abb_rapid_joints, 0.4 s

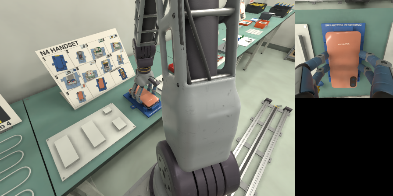R joints 27 21 129 0 30 -118, 664 -190 50, 0 -1 -100, -1 100 -1, 69, tips 18 -43 146, 18 42 146, -18 42 146, -18 -43 146. Torso joints 364. Camera 288 135 519, 53 -48 -70, -67 -74 0
MoveAbsJ [27.3,20.8,129.2,-0.3,29.6,-117.6], vmax, fine, tool0;
g_MoveTo 68.9;
Set_thumb [18.3,-42.6,146.1];
Set_index [18.4,42.3,146.2];
Set_middle [-18.4,42.0,146.2];
Set_ring [-18.4,-43.0,146.4];
Set_torso [364.3];

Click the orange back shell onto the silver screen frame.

MoveAbsJ [27.2,21.6,129.0,0.0,29.4,-117.8], vmax, fine, tool0;
g_MoveTo 54.2;
Set_thumb [18.3,-7.1,136.3];
Set_index [18.4,-8.5,127.6];
Set_middle [-18.4,-8.0,128.3];
Set_ring [-18.4,8.9,127.6];
